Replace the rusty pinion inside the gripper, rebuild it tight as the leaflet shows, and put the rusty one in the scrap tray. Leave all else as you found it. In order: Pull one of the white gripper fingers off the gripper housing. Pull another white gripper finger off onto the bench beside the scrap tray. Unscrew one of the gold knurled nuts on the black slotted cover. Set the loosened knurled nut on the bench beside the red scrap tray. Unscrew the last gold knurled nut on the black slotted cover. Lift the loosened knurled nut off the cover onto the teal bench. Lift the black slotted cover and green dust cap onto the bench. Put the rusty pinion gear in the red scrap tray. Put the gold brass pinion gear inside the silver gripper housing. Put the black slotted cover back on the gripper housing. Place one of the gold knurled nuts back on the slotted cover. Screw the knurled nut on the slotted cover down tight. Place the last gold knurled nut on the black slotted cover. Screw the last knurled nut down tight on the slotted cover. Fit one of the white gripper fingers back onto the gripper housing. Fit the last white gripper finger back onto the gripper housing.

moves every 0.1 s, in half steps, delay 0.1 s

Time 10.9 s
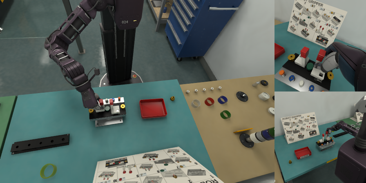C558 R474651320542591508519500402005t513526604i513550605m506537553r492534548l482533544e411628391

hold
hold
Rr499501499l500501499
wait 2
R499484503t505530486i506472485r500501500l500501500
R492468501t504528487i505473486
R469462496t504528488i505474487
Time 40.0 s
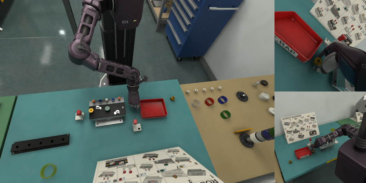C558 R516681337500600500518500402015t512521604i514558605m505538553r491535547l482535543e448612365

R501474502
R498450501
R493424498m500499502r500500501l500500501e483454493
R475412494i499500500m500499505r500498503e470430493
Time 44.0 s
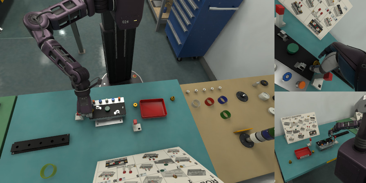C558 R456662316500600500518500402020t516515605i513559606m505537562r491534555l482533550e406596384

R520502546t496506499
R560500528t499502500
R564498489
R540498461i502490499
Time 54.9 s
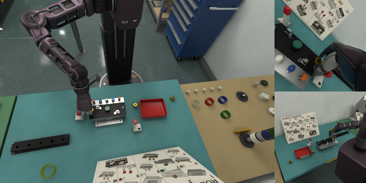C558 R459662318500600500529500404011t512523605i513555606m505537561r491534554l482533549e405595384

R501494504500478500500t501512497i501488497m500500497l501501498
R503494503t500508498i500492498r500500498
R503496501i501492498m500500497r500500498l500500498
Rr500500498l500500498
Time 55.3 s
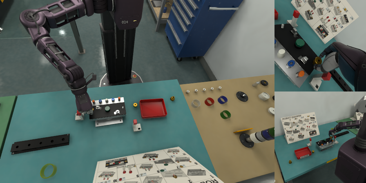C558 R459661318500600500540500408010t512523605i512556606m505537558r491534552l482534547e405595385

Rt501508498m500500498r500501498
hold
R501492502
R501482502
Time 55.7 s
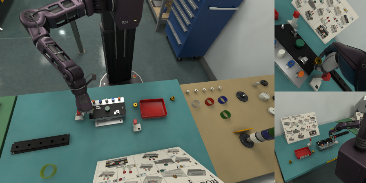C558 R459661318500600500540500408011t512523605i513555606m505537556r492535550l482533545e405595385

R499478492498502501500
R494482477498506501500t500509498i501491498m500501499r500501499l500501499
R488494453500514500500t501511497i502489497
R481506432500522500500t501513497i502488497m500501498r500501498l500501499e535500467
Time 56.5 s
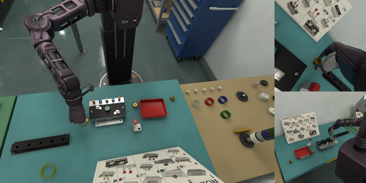C558 R454662301501600501522501402010t512523605i513555605m505538553r492536548l482535543e415596376

R496582480498504501500
R497574492
R499552498
R501532502
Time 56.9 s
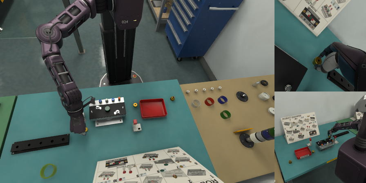C558 R453677297500600501519500402010t512524604i514555606m505538553r492536547l481535543e421603373

R501518502t502514496i501486495r500501499
Rt502509498i500491498
Rt502508498i501492498r499500500l501500501
R501498504i501492498m500500501r500499501
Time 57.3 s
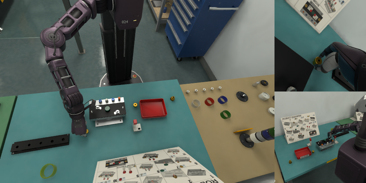C558 R453681297500600500519500402011t513523605i512555606m505538553r492537547l481535542e422605373

hold
Rt501506499i501493499
Rt500502500i501498500
Rt500499500i500501500m500500499r500501499
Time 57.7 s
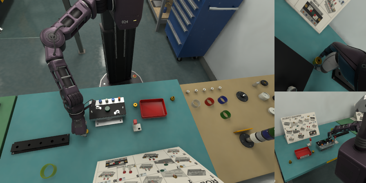C558 R453681297500600500519500402011t513523605i512556606m505538553r492536548l482535543e422605373

Rt500497500i500503500
Rt500495500i500505500
Rt500493499i500507499m500499504r500500502l500498502
Rt500496499i500504499m500500505r500498505l500498503
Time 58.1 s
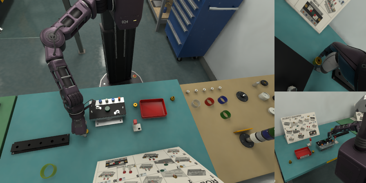C558 R453681297500600500519500402017t513519605i513560606m505538553r492536547l482535543e422605373

Rt500498500m500500505r500499503l501498503
Rm500500505r500498505l500499504
Ri500499500m500499504r500499504l500500503
R501494502m500499504r500499503
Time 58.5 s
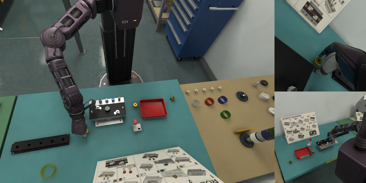C558 R453681297500600500519500402021t513516605i513563605m505537559r492534553l482532548e422605373

R501482502r500500502l500500501
R501470502l500500501
R501464504
R501464504
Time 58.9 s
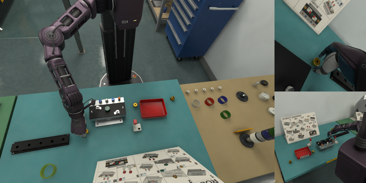C558 R453677297500600500519500402021t513516605i513562605m505536562r492534555l482533550e420603373

R501476502
hold
hold
hold
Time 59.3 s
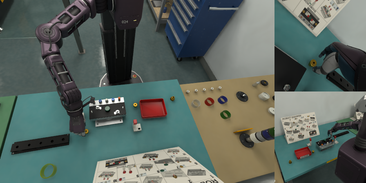C558 R453674297500600500519500402021t513516605i513562605m505536562r492534555l482533550e420602374

Ri500502501
Rt500494501i501508502m499501510
Rt500485501i504517501m499510528
Rt500478499i504522498m499535539
Rt500479497i503517497m500546532
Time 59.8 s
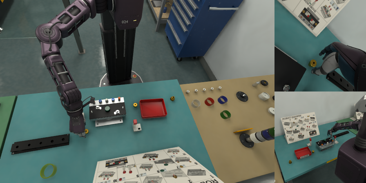C558 R453674297500600500519500402047t513503606i516579606m504546591r492534555l482533550e420602374

Ri504511498m501542515
Rm501525502
Rt500498500m501511499
hold
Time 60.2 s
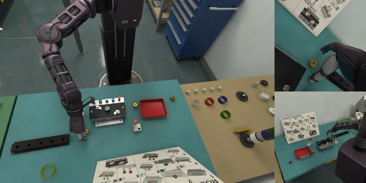C558 R453674297500600500519500402081t513489603i520590604m505589605r492534555l482533550e420602374

hold
Rt500510501i500495501m500493500
R501496504t500512501i500488501m500488500
Rt500514501i500486501m500488500
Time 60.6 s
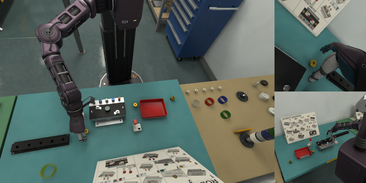C558 R453674297500600500519500402073t513497604i520584605m505583605r492534555l482533550e419601374

Rt500512500i500488500m500488500
Rt500513500i500489500m500488500
Rt500511500i500489500m500488500
Rt500505500i500496500m500495500
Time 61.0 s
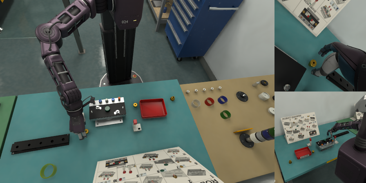C558 R453673297500600500519500402043t513512605i520568605m505568605r492534555l482533550e419601374

Rt500503500i500495500m500495500
Rt500503500i500498500m500498500
Rt500502500i500497500m500497500
Rt500505499i500497499m500497499
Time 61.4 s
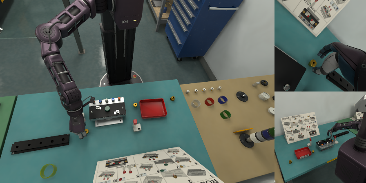C558 R453673297500600500519500402035t513516605i520564605m505563605r492534555l482533550e419601374

Rt500499500i500499500m500499500
R503498501t500499500
hold
R501496502
R501484504e497488499
R506470506
R520458521
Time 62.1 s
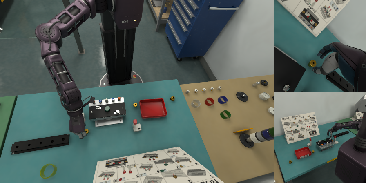C558 R453672297500600500519500402035t513516604i520563606m505563605r492534555l482533550e419599374

R533450535
R554450554
R569458567
R578466575
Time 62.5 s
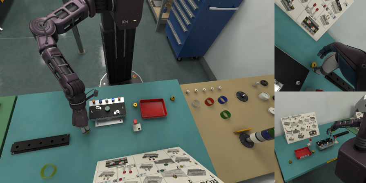C558 R461663304500600500519500402035t513516604i520563606m505563605r492534555l482533550e415596376

R576468576e498488501
R569476567e508488493
R557490557
R541514539
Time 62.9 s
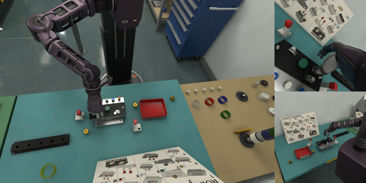C558 R475657318500600499519499402035t513516604i520563606m505563605r492534555l482533550e416594375

R522534522
R510542511
R504536505
R501522502
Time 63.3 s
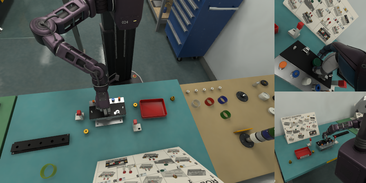C558 R479663322500600500519500402035t513516604i520563606m505563605r492534555l482533550e418597374

R501508502
hold
hold
hold
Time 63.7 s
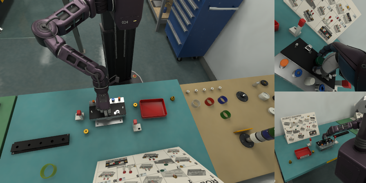C558 R479665322500600500519500402035t513516604i520563606m505563605r492534555l482533550e418598374

Rt500505500i500495500m500495500
hold
Rt500505500i500494500m500495500
Rt500504500i500494500m500495500
Rt500504500i500494500m500495500
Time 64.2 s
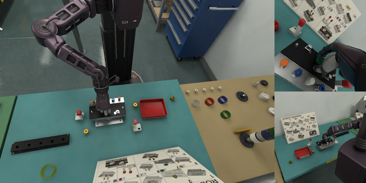C558 R479665322500600500519500402023t513521605i520556606m505557605r492534555l482533550e418598374

Rt500499500i500494500m500495500
Rt500503499i500498499m500499499
Rt501509497i499496498m500497498r500500499l501500499
Rt501516496i499494498m500496498r500500497l501500498
Rt501516496i499493498m500494498
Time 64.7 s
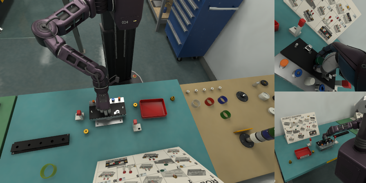C558 R479666322500600500519500402020t513522604i520554605m505555605r492534554l482533549e418598374

R503492501l501500498
R501482502i499492497r500500498l501500498
R501470502r500500498
R501464502r500500498l500500498
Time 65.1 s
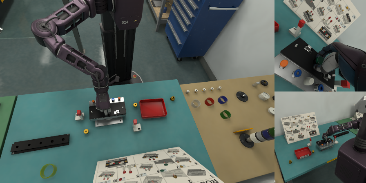C558 R479663322500600500519500402019t513522604i520554605m506555605r492534552l483533546e417597375

R502458499
R503454497i499492498r500500498l500500498
R504458488
R508470472e513480489
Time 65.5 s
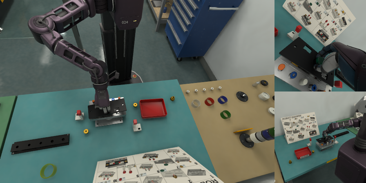C558 R479655321500600500519500402019t512523604i520554605m506555605r492534550l483533544e417594375

R511492452m499493497r499501498l500501499
R515514432
R519532418
R521538406
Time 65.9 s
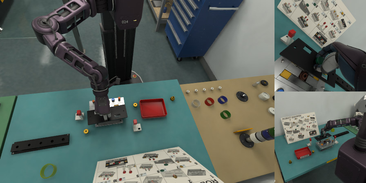C558 R482657308500600501519501402019t512522604i520554605m505555605r491535548l482534543e425594370

R519542407
R517542420
R513552439
R509568459
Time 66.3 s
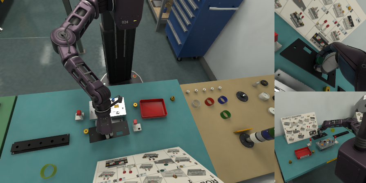C558 R485666291500600501519501402019t512522604i520554605m505555605r491535548l482534543e440601365

R504574475
R502564489
R501548497e528528503
R501534502
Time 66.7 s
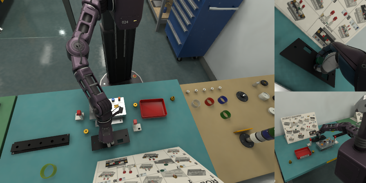C558 R486679288500600500519500402019t512522604i520554605m505555605r491535548l482534543e449610364

R501518502
hold
hold
hold
R501500504t502511497i499494498m500495498r500501499l500501500
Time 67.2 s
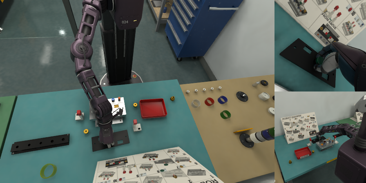C558 R486682288500600500519500402020t513522604i520554605m505555605r491535547l482535543e451611365

Rt501504499i500498499m500498499l500501500
R501498504t500499500i500501500m500501500r500499500l500499500
Rt500497500i500503500m500503500r500499500l500499500
R501498502t500495500i500505500m500505500
Rt500495500i500507500m500506500r500500502l500500502
Rt500497500i500505500m500504500r500500505l501500503
Rt500499500r500500504l500501504
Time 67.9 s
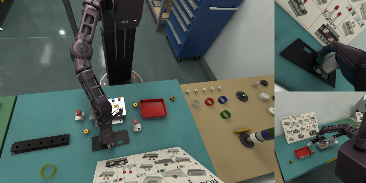C558 R486682287500600500519500402031t512517604i520561605m505561605r492534549l482533544e451611365

Rl500499504
Rt500501500r500500502l500499503
R501494504l501499502
R501482504r500500502
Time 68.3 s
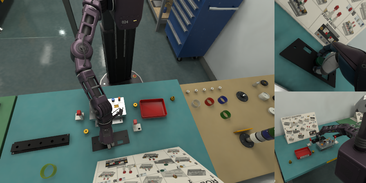C558 R486682287500600500519500402032t512517604i520562605m505562605r492534553l482533549e451611365

R501466504r500500502l500500501
R499450509l500500501
R498438520
R491442547
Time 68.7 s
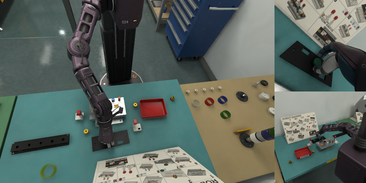C558 R485675288500600500519500402032t512517604i520562605m505562605r492534555l482533550e445605364

R484452577
R481462599e404462528
R479468608e413468531
R481474606
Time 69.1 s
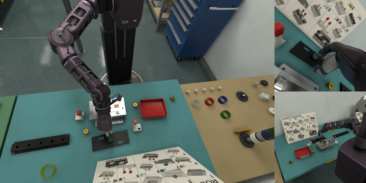C558 R482666303500600499519499402032t512517604i520562605m505562605r492534555l482533550e427598369

R484478596
R489492573
R493508549
R498522524
